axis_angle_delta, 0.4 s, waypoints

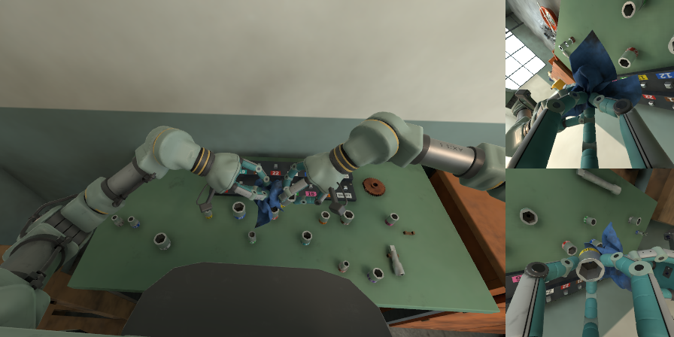R 421 -69 165, -1 58 -82, 34 77 54, 35, tips 0 -26 146, 25 11 146, -18 14 145. L 419 -2 177, 0 -82 -57, 19 56 -80, 3, tips 0 7 147, 9 -7 148, -9 -6 148. Base. Camera 103 4 646, 63 4 -77, 6 -100 0

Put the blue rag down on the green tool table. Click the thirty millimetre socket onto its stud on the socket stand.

right position: 0.0 0.0 0.1; rotation: 0.79 -0.61 0.06 0.1; gripper: 2.0; thumb: 0.0 2.3 -1.0; index: -3.1 -1.4 -1.7; middle: 2.4 -1.7 -1.6
left position: 0.0 2.8 1.9; rotation: -0.82 -0.07 -0.56 0.1; gripper: 0.0; thumb: 0.0 -1.2 -0.6; index: -1.6 1.1 -1.0; middle: 1.6 1.0 -1.0
base: 0.0 0.0 0.0
